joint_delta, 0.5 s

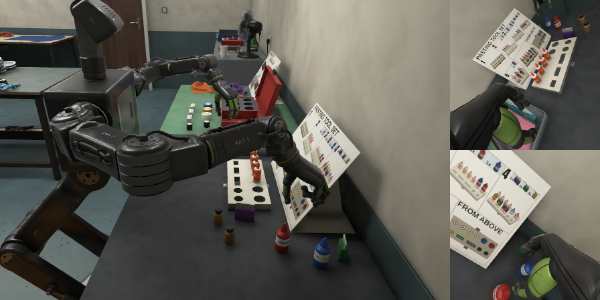R joints 101 50 -100 90 72 -62 48, 597 -260 153, -2 2 -100, 100 -2 -2, 54, tips 15 12 124, 24 81 125, 7 81 125, -10 40 66, -21 39 60. L joints 58 83 -45 119 96 -66 -5, 412 309 175, 1 0 -100, -78 63 -1, 43, tips 15 -17 124, 23 -76 126, 7 -76 126, -10 -40 66, -21 -39 60. Torso joints 359. Base. Camera 377 -928 620, 3 90 -44, 100 -2 2

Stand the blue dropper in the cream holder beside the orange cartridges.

R464487502349521542428501t500500500i500499500m499500500r500500499l499500500 L501500501500501498500501t500500500m500500500r500500500l500500500 T499 B500500500
